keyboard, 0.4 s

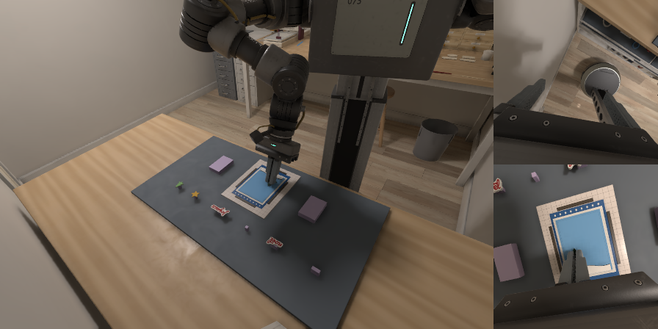R 33 482 516, -22 94 -27, -77 0 63, 3. L 666 240 440, 0 100 0, -92 0 40, 110. Camera 516, -5 64 77, 100 8 0

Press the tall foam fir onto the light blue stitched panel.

R> a3 r12 z3
